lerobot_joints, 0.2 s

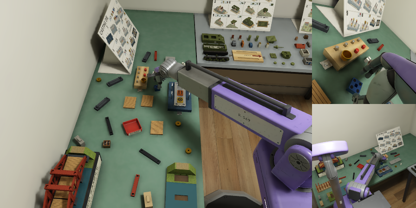R joints 49 76 162 -20 -43 37, 515 -567 45, 4 1 -100, 28 -96 0, 45, tips 15 18 122, 24 77 123, 6 78 123, -8 32 78, -18 32 70. Torso joints 702. Base. Camera 473 401 975, 3 -66 -75, -100 -7 2
{"j1.pos": 48.5, "j2.pos": 75.9, "j3.pos": 161.6, "j4.pos": -19.8, "j5.pos": -42.8, "j6.pos": 36.9, "grip.pos": 48, "thumb_x.pos": 15.4, "thumb_y.pos": 17.7, "thumb_z.pos": 121.9, "index_x.pos": 23.8, "index_y.pos": 77.4, "index_z.pos": 123.3, "middle_x.pos": 6.0, "middle_y.pos": 78.0, "middle_z.pos": 122.8, "ring_x.pos": -8.4, "ring_y.pos": 31.8, "ring_z.pos": 78.5, "little_x.pos": -17.8, "little_y.pos": 32.3, "little_z.pos": 70.1, "t1.pos": 701.6, "forward.pos": 0.0, "left.pos": 0.0, "turn_left.pos": 0.0}

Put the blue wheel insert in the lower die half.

{"j1.pos": 48.4, "j2.pos": 75.5, "j3.pos": 162.3, "j4.pos": -20.6, "j5.pos": -42.3, "j6.pos": 37.5, "grip.pos": 48, "thumb_x.pos": 15.0, "thumb_y.pos": 16.8, "thumb_z.pos": 121.7, "index_x.pos": 23.7, "index_y.pos": 77.5, "index_z.pos": 122.8, "middle_x.pos": 6.0, "middle_y.pos": 78.2, "middle_z.pos": 122.7, "ring_x.pos": -8.5, "ring_y.pos": 31.5, "ring_z.pos": 77.3, "little_x.pos": -17.6, "little_y.pos": 32.5, "little_z.pos": 70.6, "t1.pos": 701.6, "forward.pos": 0.0, "left.pos": 0.0, "turn_left.pos": 0.0}
